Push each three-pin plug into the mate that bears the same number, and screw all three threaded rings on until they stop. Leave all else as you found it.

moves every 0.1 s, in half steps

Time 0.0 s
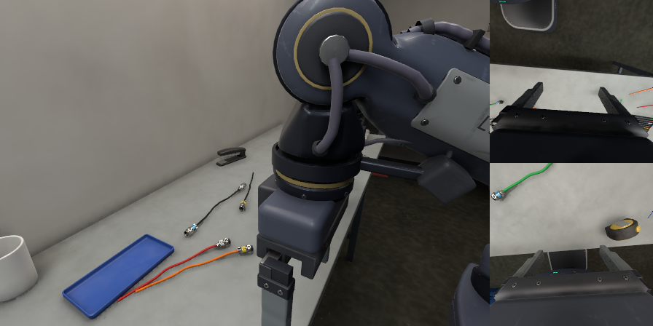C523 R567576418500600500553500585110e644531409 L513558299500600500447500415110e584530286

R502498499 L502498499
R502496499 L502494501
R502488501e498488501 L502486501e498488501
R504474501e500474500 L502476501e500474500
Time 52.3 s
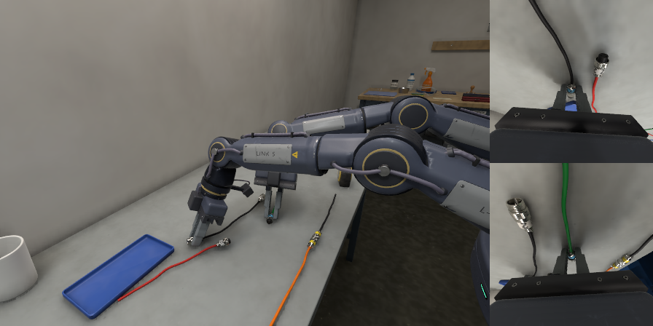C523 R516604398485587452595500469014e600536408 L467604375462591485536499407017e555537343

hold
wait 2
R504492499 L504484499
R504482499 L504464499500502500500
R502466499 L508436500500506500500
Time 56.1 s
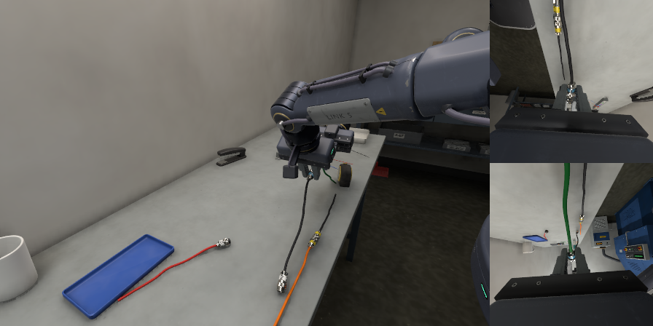C523 R550572410454549426585500447014e640501433 L540570394531581549415500553017e562501300

hold
hold
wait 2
R499500498 L499500498
hold
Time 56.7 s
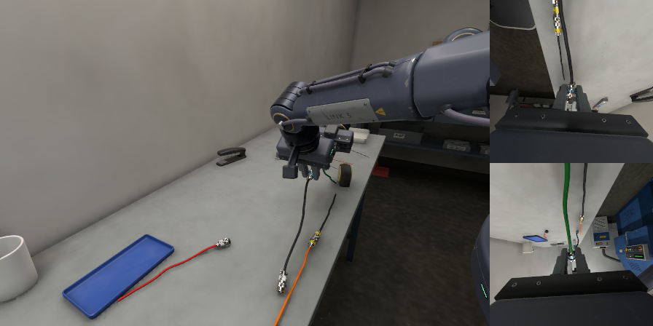C523 R549572410454549426585500447014e640501433 L539570393531581549415500553017e562501300

hold
hold
hold
R502496499505500503500 L504498499500498500500
R502496501514500505500 L504496499498494501500
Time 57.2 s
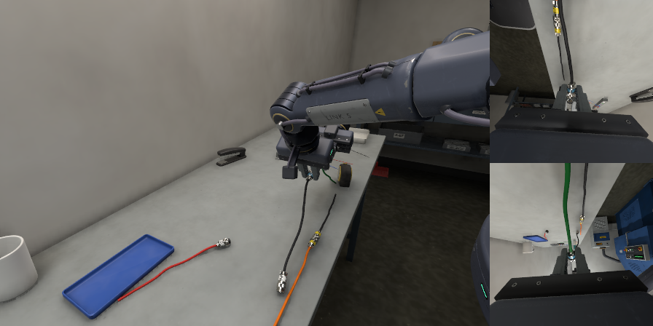C523 R549572410454549426585500447014e640501432 L539570393531581549415500553017e562501300

R501494502524500506500 L504496499497490503500
R499492502534498510500 L506496500493488506500
R497492503540496510500 L506496500491488504500
R496492501540496512500 L507496502489486505500
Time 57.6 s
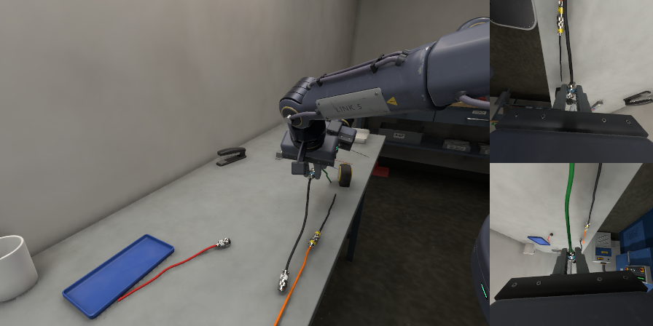C523 R549571411451562439585518450014e643495427 L540569394525584548411500546017e565498301

R493492498541494514500 L507498504489486505500
R493492496541492514500 L513496509489486505500
R494492491539490515500 L511496512489486505500
R493492489533492514500 L510496514491488504500
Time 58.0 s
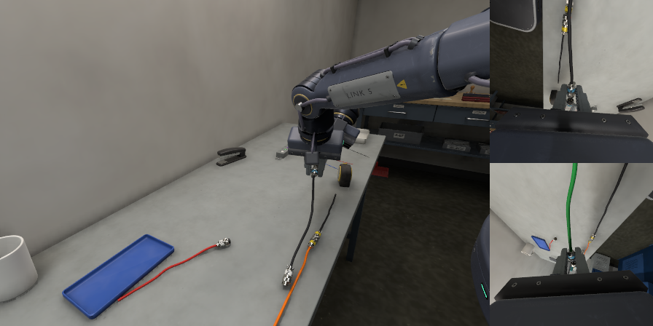C523 R547569410447572456584540464014e646490420 L542569396517589542407500536017e569495305

R496492491526492512500 L507496513493490504500
R498496492516494506500 L506498507494494502500
R499498496507498504500 L503498503
hold
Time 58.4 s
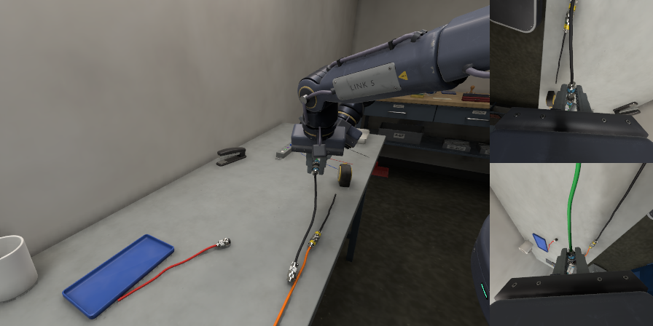C523 R546569409444574464583550474014e647488418 L543569398513591539405500531017e570494308

hold
hold
hold
R501496496503500497500
R500494494507500494500
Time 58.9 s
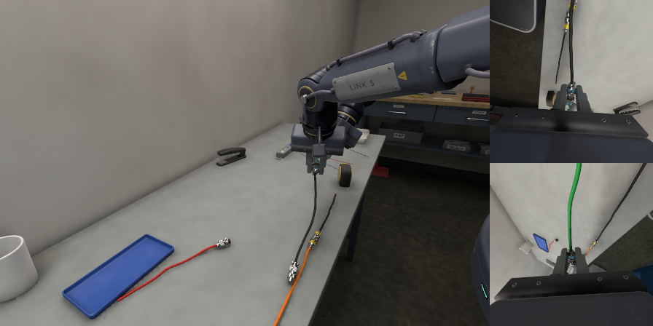C523 R546568409444575465583549474014e647487417 L543569398513591539405500531017e570494308

R500494492
R500498492
R500500492
R499500488
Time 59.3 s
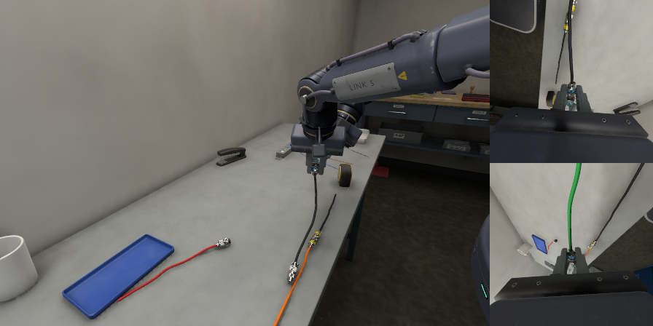C523 R545568408445577466584549475014e646487415 L543569397513591539405501531017e570494308

R498500484
R497500482498498501500
R497500482
R499500480496496501500
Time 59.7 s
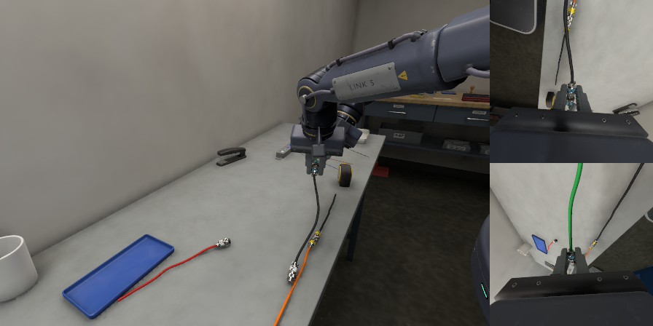C523 R545568407445577467584549475014e646487415 L542569397513591538405501531017e570494307

hold
hold
hold
hold
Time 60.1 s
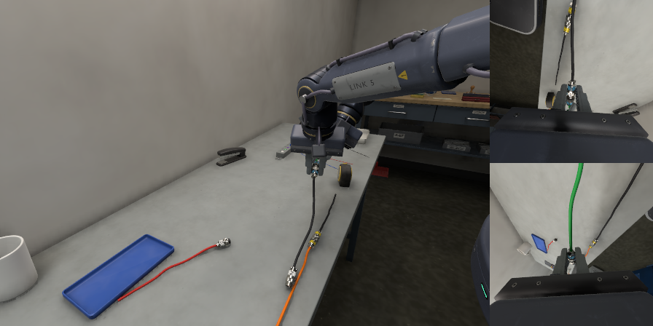C523 R545568406445577466584549475014e646487415 L542569397513592538405501531017e570494307

hold
R500498492500498500500
R503498497502500499500
R504498501504502499500
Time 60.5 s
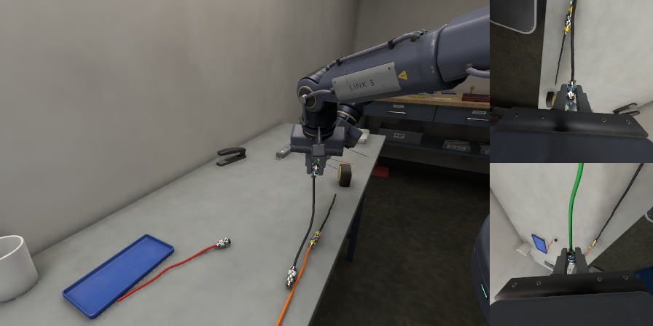C523 R545568406445577467584549475014e646487415 L542569397513591539405501531017e570494307

R505498503504502499500 L505498505500500500500
L505498503497500503500
L502496499491500504500
R502498499 L502494499485500504500
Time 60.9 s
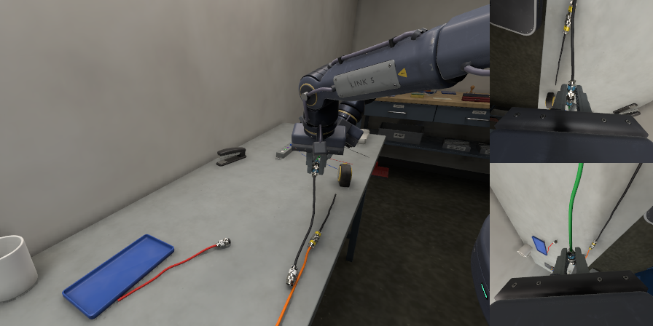C523 R545568407445578469584549475014e647486414 L543569397512593536405500531017e571494309

L502494499479500506500
L502494499475500508500
L501494498475500508500
L502496499481500507500
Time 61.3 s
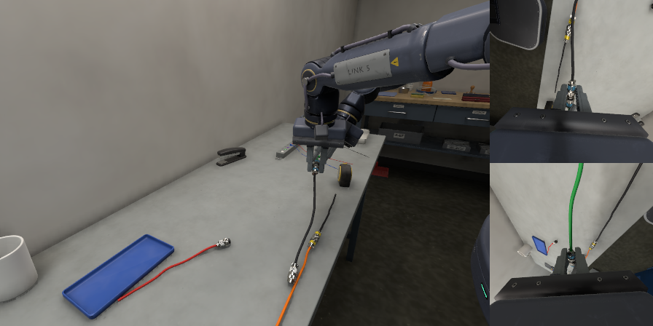C523 R546568407446578469584549475014e647486414 L543568397507598519405501531017e573494317

L502496499487500505500
R501498496
R500498494
hold
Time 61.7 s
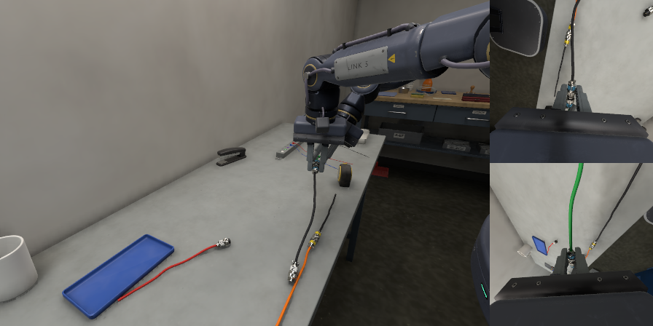C523 R545568407445578469584549475014e647486414 L543568397504599513405500531017e574494320

hold
R501500496500500500500
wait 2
R500498494501500502500
R500498494501500504500
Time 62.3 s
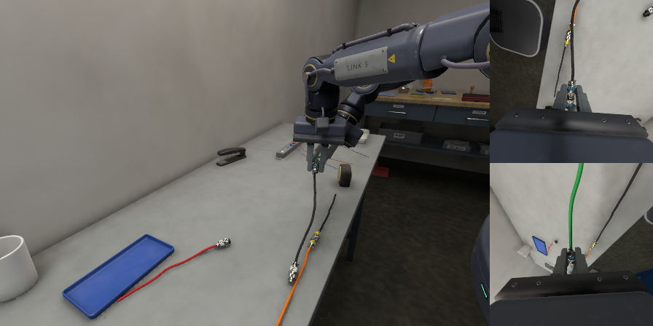C523 R545568407445578470583549475014e647486413 L543568397504599513405500531017e574494320

R499498490
R499500488499498502500
R498500486
R498500486496498501500
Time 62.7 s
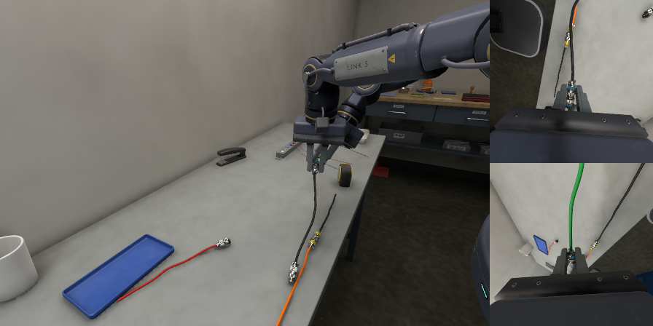C523 R545568406444577470583551475014e647486414 L542568397504599512405500531017e574494320

hold
hold
hold
hold
R500500485496498501500
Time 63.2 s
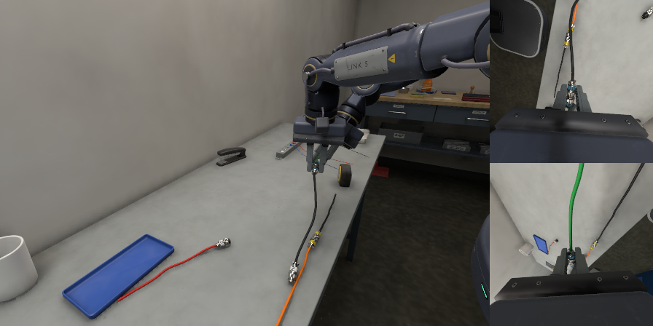C523 R545568406444576469582550474014e647486414 L542568397504599512405500531017e574494320

R497500482
R497500480496496501500
R497500480
R499500480496496501500
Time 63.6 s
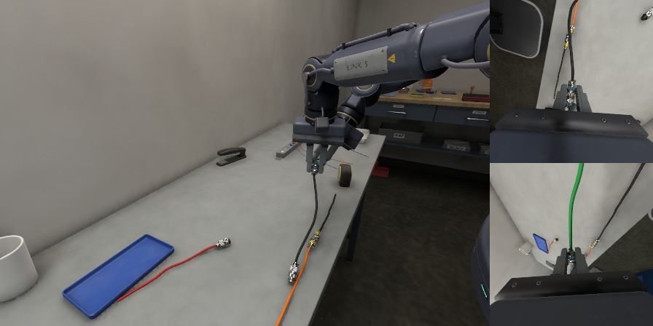C523 R544568405443576468582551474014e646486414 L542568396504599511405500531017e574494320

R499500480
hold
R499498482
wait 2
R499498480
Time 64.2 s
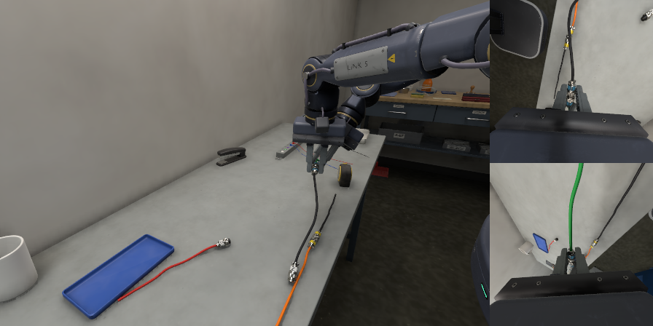C523 R544568405443576468582551474014e646486414 L542568396504599511405500531017e574494320

R496500478
R496500476
hold
hold
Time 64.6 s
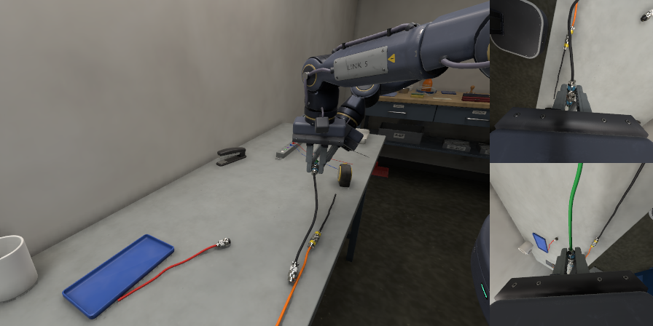C523 R544568404443576468582551474014e646486414 L542568396504599511405500530017e574494320

R499500482
hold
hold
R501498489
R505498495498498499500
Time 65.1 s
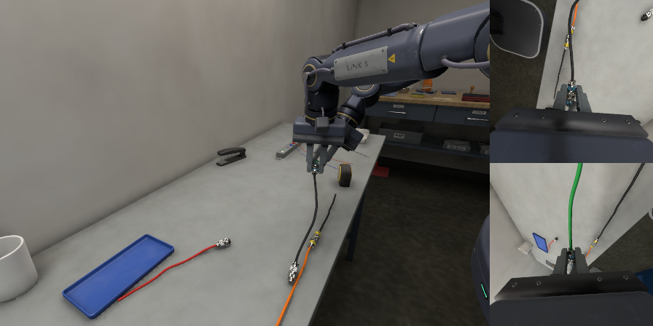C523 R544568404443576467582551474014e646486414 L542568396504599511405500531017e574494320

R504498501498500499500
R505498505499500498500 L506498507504500499510
R505498503500500500500 L503498505502500499505
hold
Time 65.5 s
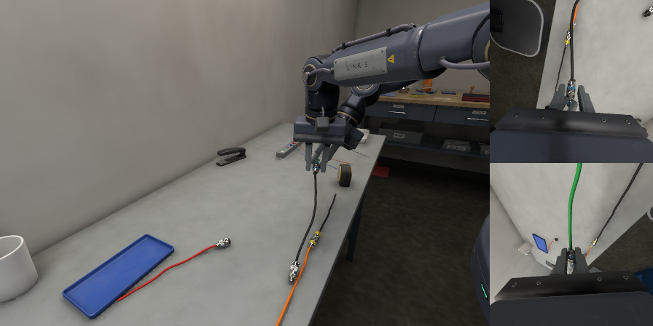C523 R545568405444576467583550474014e647486414 L543568397505599512405501531027e574494321

L501498498
hold
hold
L502500499502500499500
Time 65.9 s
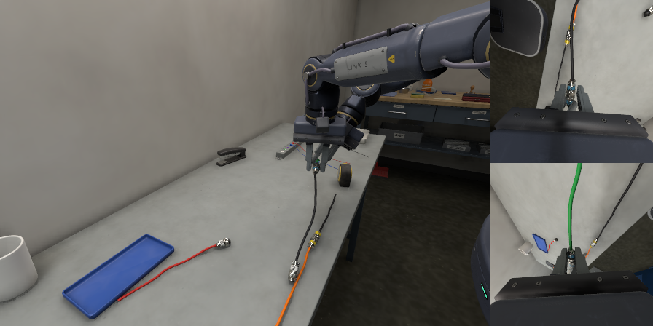C523 R545568405444576467583550474014e647486414 L543568397505599513405501531022e574494320

L502504499512500497500
L502506499519498495500
L501504498514498496500
hold
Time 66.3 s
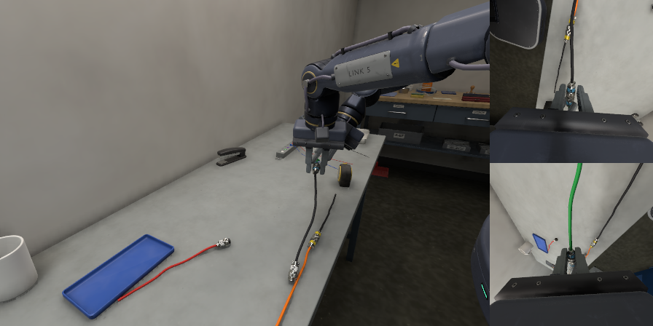C523 R545568405444576467583550474014e647486414 L543569397507597522405500530022e573494316

hold
L502498499502500499478
hold
hold
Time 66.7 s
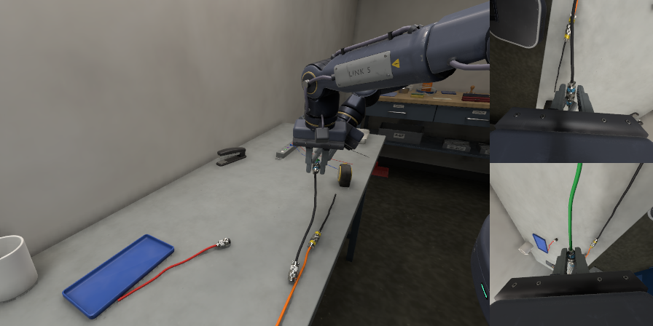C523 R545568405444576467583550474014e647486414 L543569397507597523405500530022e573494315

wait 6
R502498499500500500513
hold
hold
hold
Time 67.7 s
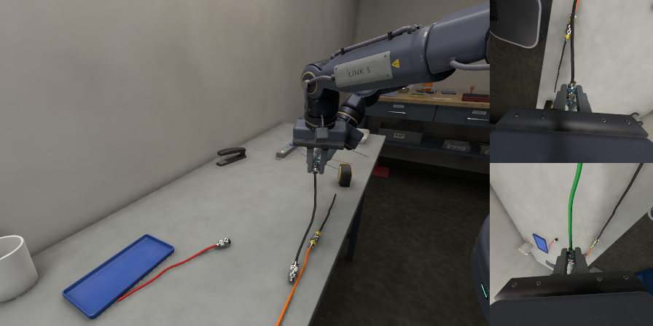C523 R545568405444576468583550474014e647486414 L543569397508597523405500530017e573494315

hold
R501498498
hold
R501498498505504503500 L504498499497500495500
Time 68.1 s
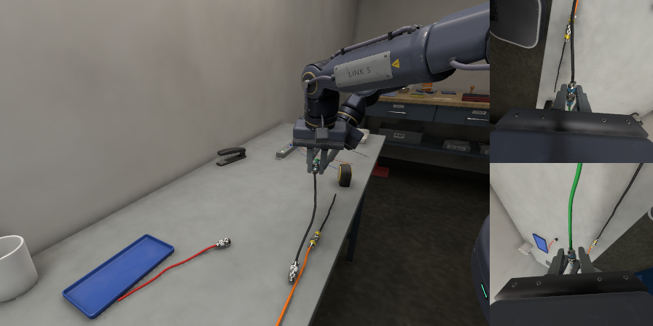C523 R545568405443576468582550474027e647486414 L543569397508597522405501530017e573494316

R501498498513506509500 L504498499495500487500
R499498498521510517500 L503498497494500477500
R499500498529514524500 L503500497492500469500
R499500498532518529500 L504500499489500466500
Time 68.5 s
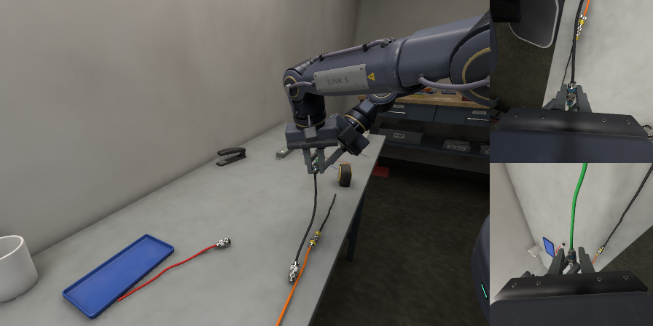C523 R544568405431571487572566477027e650483410 L543569397526595517407521529017e568499319

R499498496531520533500 L504498499489498464500
R499496496529522534500 L504498499488498462500
R499496498529522534500 L504498499488500462500
R499496498526522535500 L503500497489500464500
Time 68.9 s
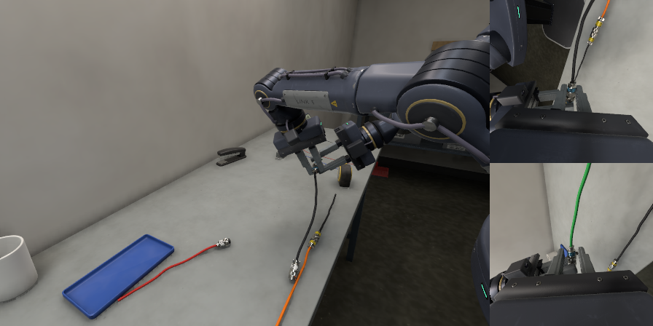C523 R544568404415551513550585484027e649481401 L544568397552585508416549525017e561511328

R499498498523522533500 L503500497489500466500
R500498500517516525500 L504498499491500473500
R502496499510512516500 L504498499495500483500
R502496499506506509500 L504498499498500492500
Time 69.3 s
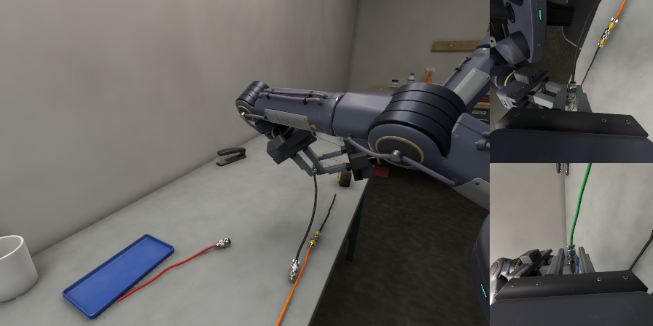C523 R544568404410535527534594489027e642483395 L544568397566575504426564522017e557523335

R502498499503502503500
hold
hold
hold
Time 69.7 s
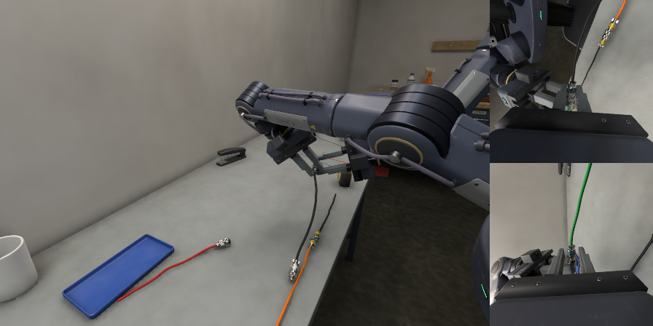C523 R544568404410534528533594490027e641483394 L544568397566575504426564522017e557523336

hold
hold
hold
R501502498496502501495
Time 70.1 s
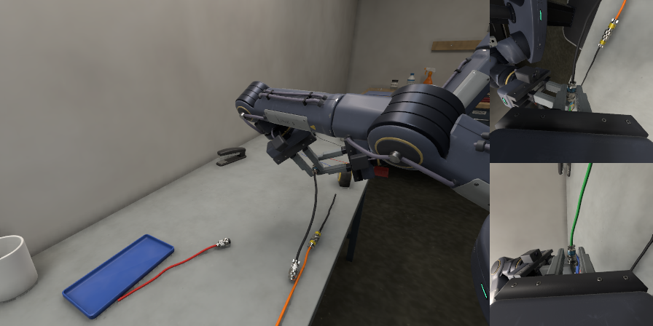C523 R544568404410534528533594490027e641483394 L544568397566575504426564522017e557523336

R497508497492502502500
R480514503
R461516510
R454520512
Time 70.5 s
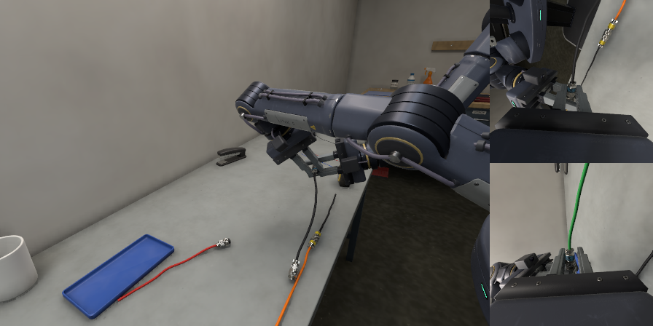C523 R538571405410534527532594486023e636486395 L544569397566575504426564522017e557523336

R455518512
R471502508500500500500
R490488503
R519480493
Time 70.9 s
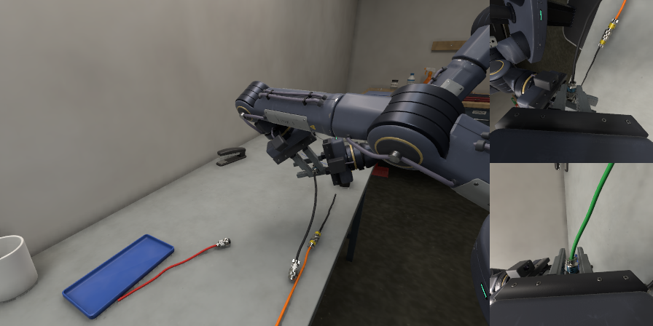C523 R533571407410535527532594486022e632488395 L544568397566575504426564522017e557523336

R542478487
R550478485
R548480485 L502502499
R534494489
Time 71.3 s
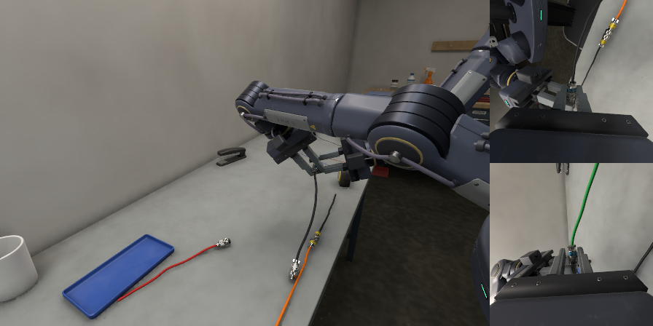C523 R542567404410534527532594487022e640484395 L544568397566575504427564522017e557523336

R513508495
R484518502
R461518510
R452520515
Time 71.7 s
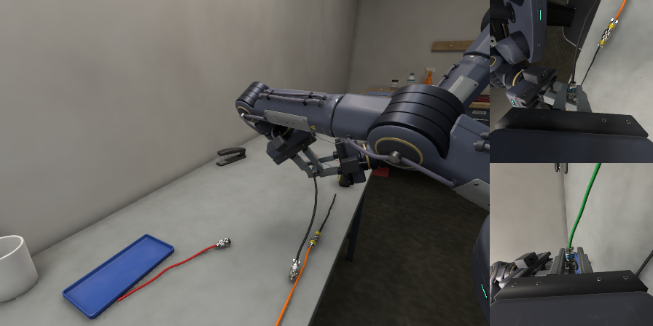C523 R538571405410534527532594486023e636486395 L544569397566575504426564522017e557523336

R456518515
R471504509
R493488504
R519480495
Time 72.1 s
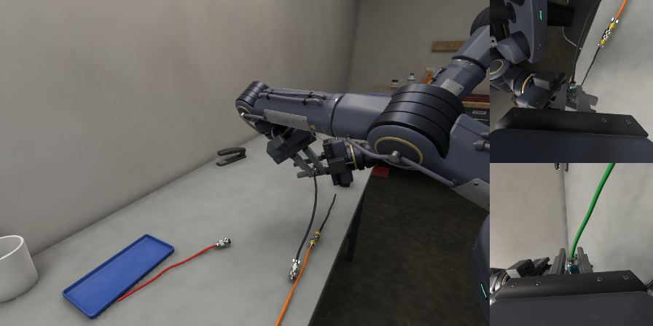C523 R533571406410535527532594486023e632488396 L544568397566575504426564522017e557523336

R540478488
R550478485
R550480485
R532494490
